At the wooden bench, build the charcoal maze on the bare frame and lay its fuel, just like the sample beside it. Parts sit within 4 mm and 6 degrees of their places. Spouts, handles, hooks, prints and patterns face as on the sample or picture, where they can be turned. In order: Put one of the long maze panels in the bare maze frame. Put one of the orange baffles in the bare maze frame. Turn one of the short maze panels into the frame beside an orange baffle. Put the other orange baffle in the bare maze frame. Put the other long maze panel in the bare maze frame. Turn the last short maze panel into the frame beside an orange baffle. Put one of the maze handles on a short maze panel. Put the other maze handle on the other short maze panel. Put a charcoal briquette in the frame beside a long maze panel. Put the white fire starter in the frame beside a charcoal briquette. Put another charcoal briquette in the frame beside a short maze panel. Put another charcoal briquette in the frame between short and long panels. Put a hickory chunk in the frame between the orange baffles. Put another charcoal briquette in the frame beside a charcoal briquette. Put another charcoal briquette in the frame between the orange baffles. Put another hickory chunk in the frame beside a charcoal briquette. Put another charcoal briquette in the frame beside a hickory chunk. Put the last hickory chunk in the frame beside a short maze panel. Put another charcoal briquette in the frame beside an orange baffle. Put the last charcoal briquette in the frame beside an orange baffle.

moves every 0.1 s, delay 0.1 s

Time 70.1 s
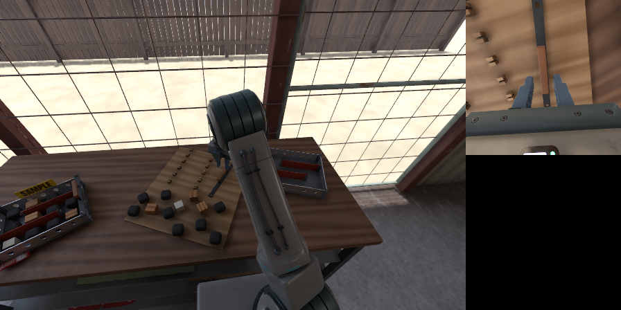C542 R489656401501600500589500455031e501549328

R500523500
R500519500
R500515499
R500512500
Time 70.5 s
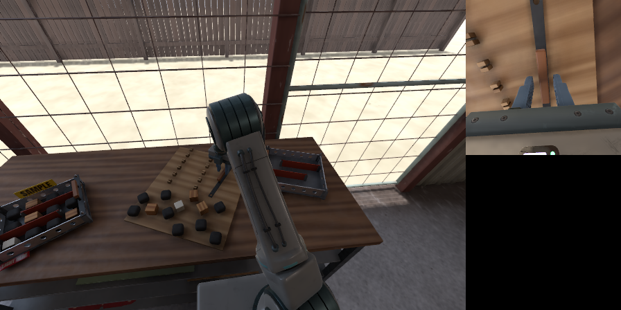C542 R489664401501600500589499455031e500553332

R500507500
hold
hold
R500499500500500500477
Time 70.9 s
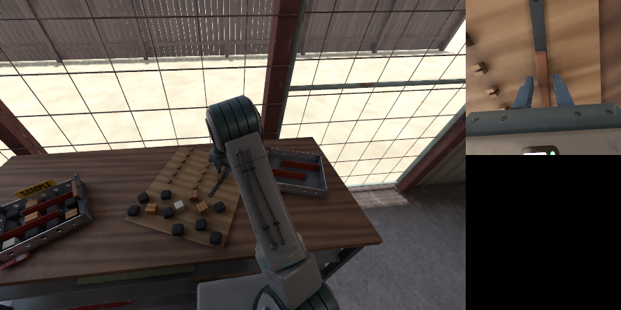C542 R489667401501600500589499455031e500554333

hold
hold
hold
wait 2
R500485500
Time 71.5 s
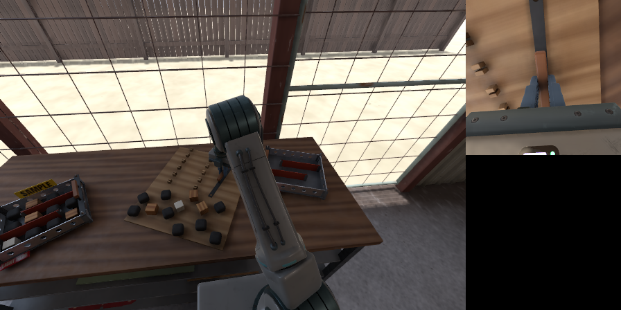C542 R489667401501600500589499455014e500554333

R500470500
R501457500
R505454500
R517460500500499500500
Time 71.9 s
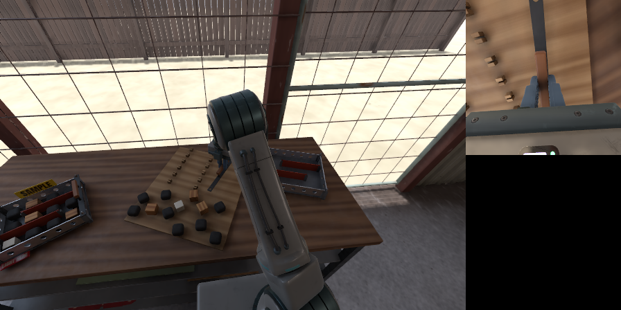C542 R489654401501600501589500455014e501549329

R533470499
R550480500500498500500
R562488500500496500500
R568496500500495500500
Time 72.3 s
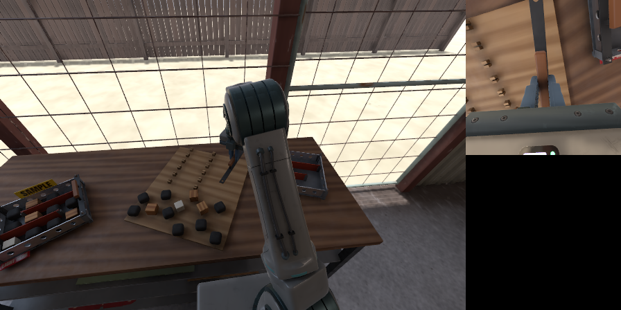C542 R505642401501600501590500457014e509542324

R570500500500495500500
R570502499499496500500
R570501499500496500500
R570501500500495500500e525503507
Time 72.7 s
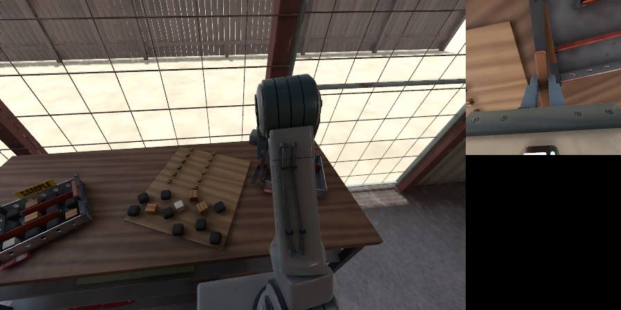C542 R535643400500600500593500464014e522540325

R569502500500495499500
R569502500500495499500
R570502499500496500500
R570502499500496500500
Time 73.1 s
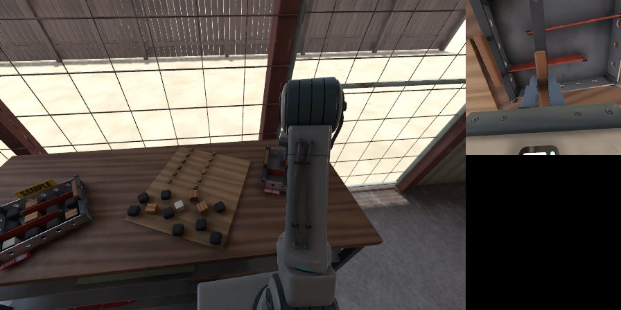C542 R565643400501600500596499471014e534542328

R569503500500495500500
R565504500500496499500
R560506499501497499500
R545510499501498500500
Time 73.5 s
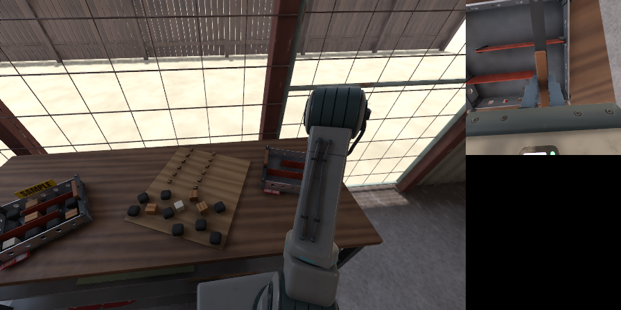C542 R593645399501600500597499477014e548548333

R530511500500499500500
R514507500
R504502500
hold
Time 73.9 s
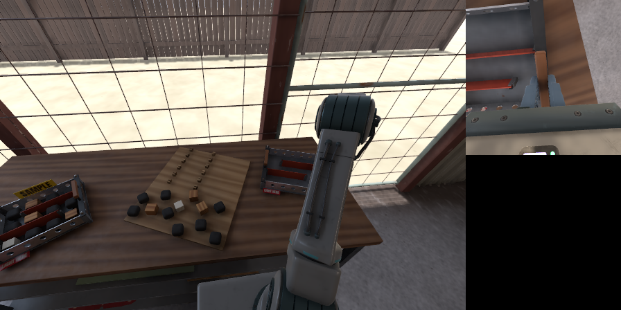C542 R605649399501600500598499478014e557553335

hold
R499503500
R499507500
R499508500
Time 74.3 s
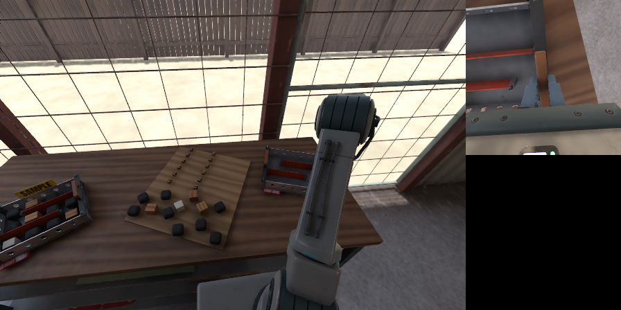C542 R604650399501600500598499478014e557554336

R500507500
R500506499
R500506499
R500506500
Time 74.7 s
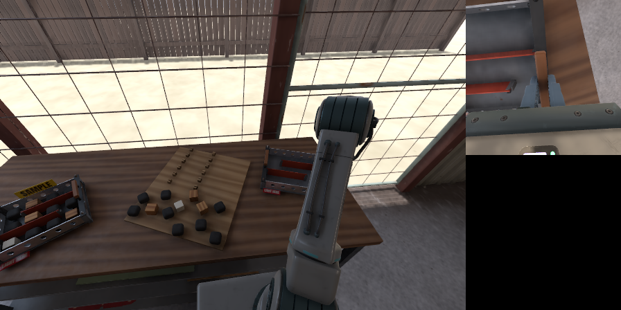C542 R604653399501600500598499478014e557555337

R500506500
hold
hold
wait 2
R500501500500500500510
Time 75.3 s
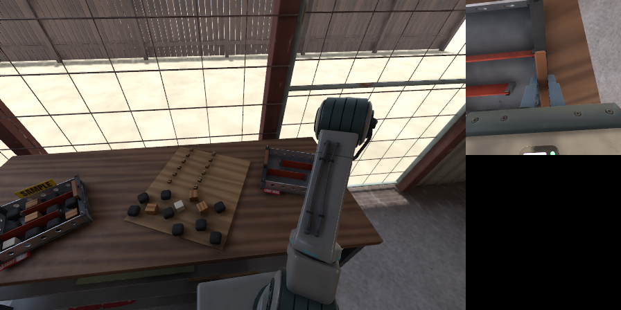C542 R604655399501600500598499478014e557556337

hold
hold
hold
R500492500
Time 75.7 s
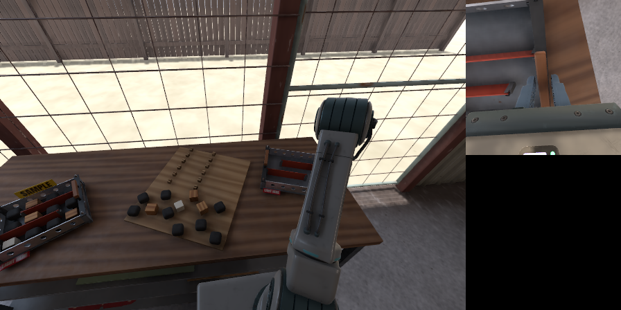C542 R604655399501600500598499478024e557556338

R500478500
R496469497
R488468492
R474475485500499500500
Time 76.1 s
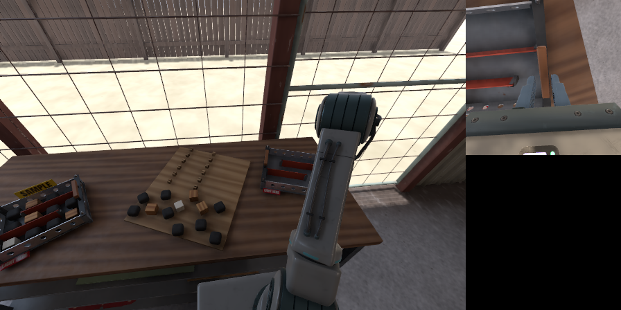C542 R604648399501600500598499478024e556552335

R459484476
R448493468500499500530
R443501465
R441506464499498500500
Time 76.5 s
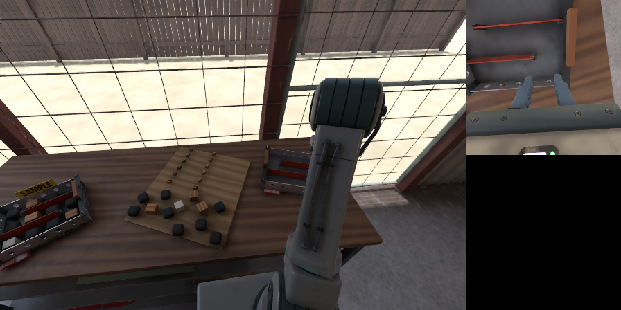C542 R585641388501600501598499479048e547540324

R441508464
R441508463500498501500
R441508463
R441509464499499500500
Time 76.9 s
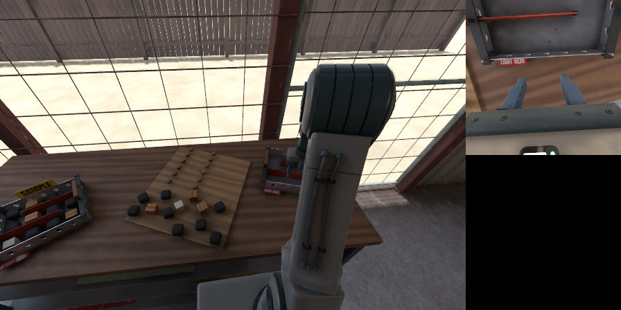C542 R560644372501600501598500482054e536531310

R441509464499498500500
R441509464
R441508464500499501500
R441509464500498500500
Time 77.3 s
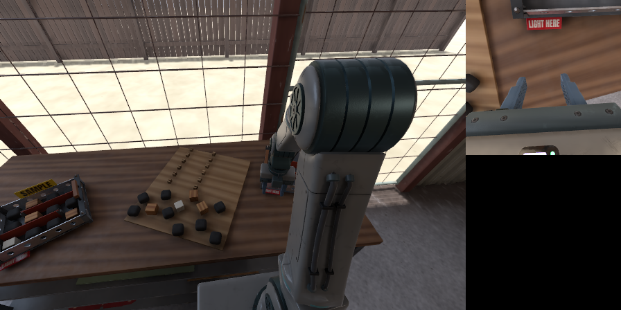C542 R534648357501600501599499484054e529526298

R441509464
R441509464499498501500
R441509464
R443510465
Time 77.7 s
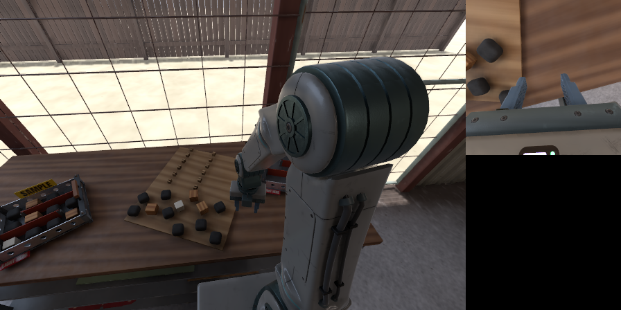C542 R509652342501600501599499487054e524524290

R445511466500499500500
R454512472
R467513480
R481510488
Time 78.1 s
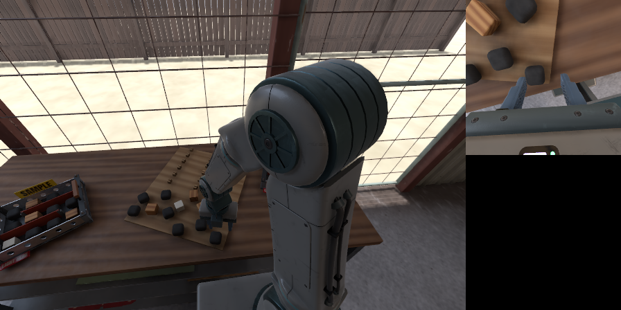C542 R488657329501600501599499488054e517525289

R492505495
hold
hold
hold
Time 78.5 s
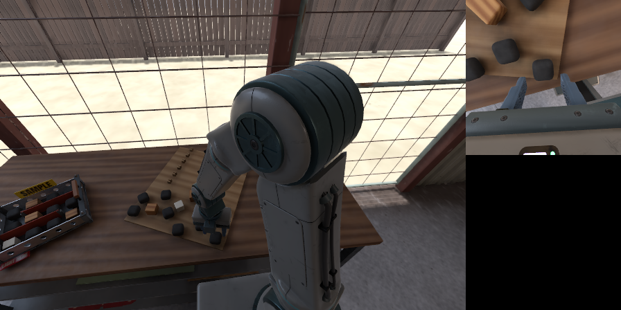C542 R485659326501600501599499488054e514526291

hold
R500508500
R500517501500499500500
R500519501
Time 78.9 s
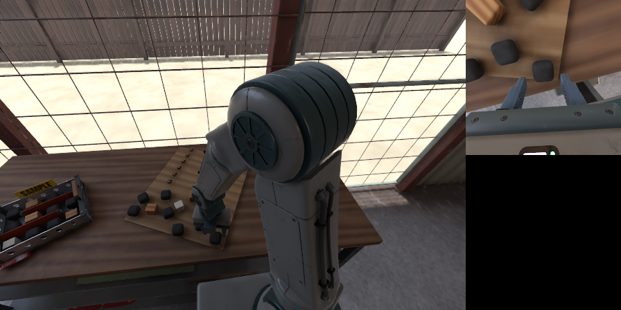C542 R485661327500600501599500488054e513526292

R500516500
R500513499
R500511500
hold
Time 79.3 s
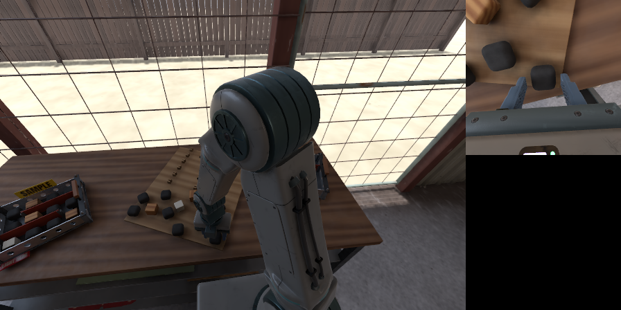C542 R485668327501600500599499489054e508529298

R500502500
hold
R500500500500500500482
hold
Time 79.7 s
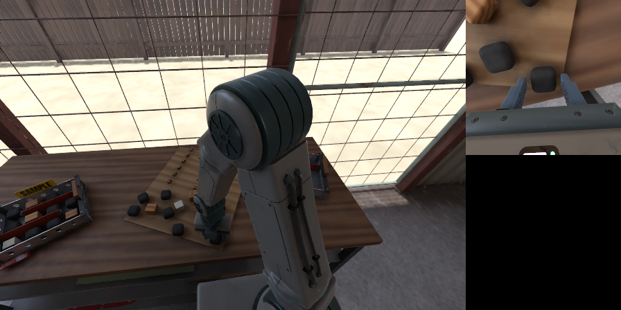C542 R485669327501600501599500489054e507530299

hold
hold
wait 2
R501486501
R503473502
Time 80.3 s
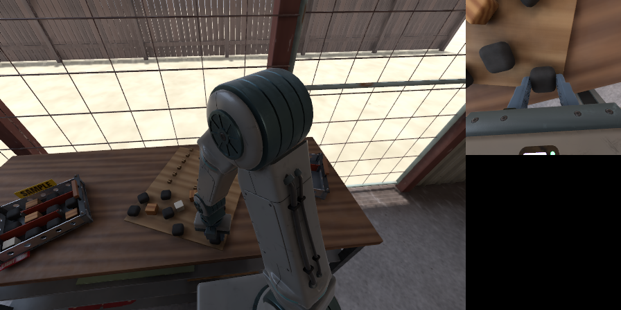C542 R485669326501600500599499489040e507530299

R511467509
R522470518
R535477531500501500500
R546484539500502500500
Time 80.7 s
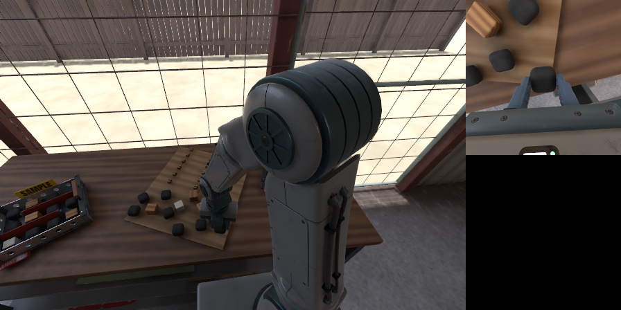C542 R491656332500600501599500489040e517525290

R551492544500503500500
R553497545
R553499545500502499500
R554499545500503499500
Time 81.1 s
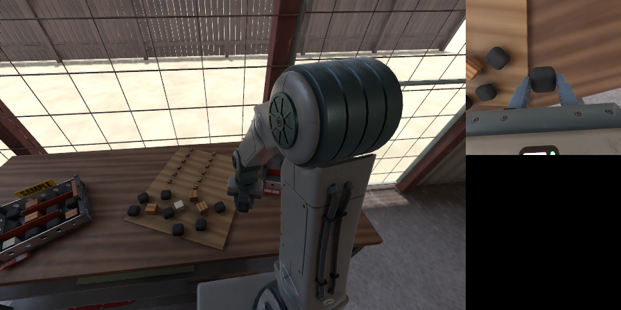C542 R513652350500600500599500485040e523526294

R553499545
R553499545501502500500
R553499545501502500500
R553500544501503499500e512516533
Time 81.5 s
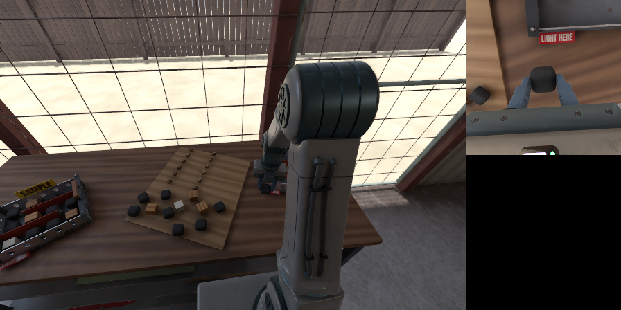C542 R536652369500600500598500482040e528530307

R550501543e512518533
R545503539500502500500
R536506530
R525508520
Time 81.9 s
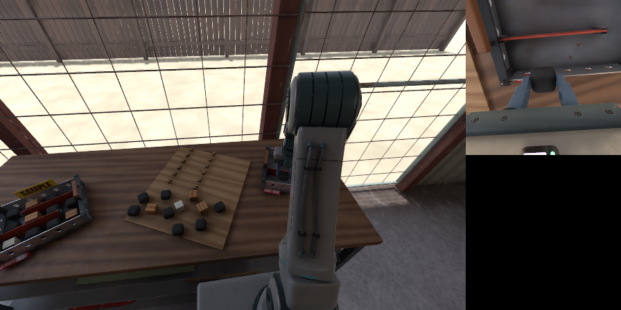C542 R556652387500600500598500479040e534537321

R511505510501500499500
R503501503
R500500500
hold
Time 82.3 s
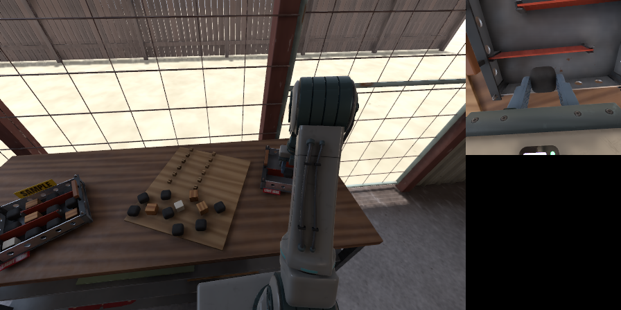C542 R561654391501600501598499479040e537541326

R500502500
R499511500
R499522499
R500526500
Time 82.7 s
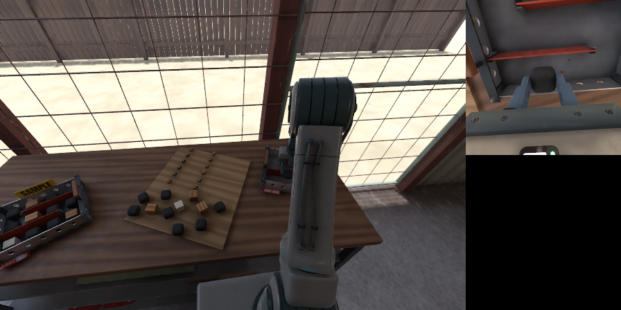C542 R561657391501600500598499478040e537541327

R500523500
R500518500
R499513500
R500506500
